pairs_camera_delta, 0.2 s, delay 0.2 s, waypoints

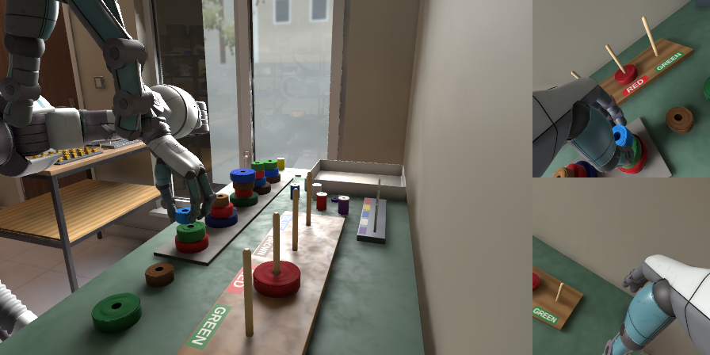R -174 -60 312, 1 96 29, 94 9 -32, 119, tips 21 -14 152, 30 130 154, 6 130 155. L -182 76 763, 1 96 29, -92 -10 38, 37, tips 22 -28 153, 30 -84 154, 5 -86 155. Base. Camera 1246, -1 -96 -29

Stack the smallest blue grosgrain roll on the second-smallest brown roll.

R: position x=+0 y=+0 z=+0 thumb thumb_x=+0 thumb_y=+0 thumb_z=+0 | L: position x=-29 y=+68 z=-84 rotation rx=-0.2 ry=+4.7 rz=+1.6 grip=-15 thumb thumb_x=+0 thumb_y=-14 thumb_z=-3 index index_x=+0 index_y=+8 index_z=-2 middle middle_x=+0 middle_y=+7 middle_z=-2 | base forward=+0 left=+0 turn_left=+0.0
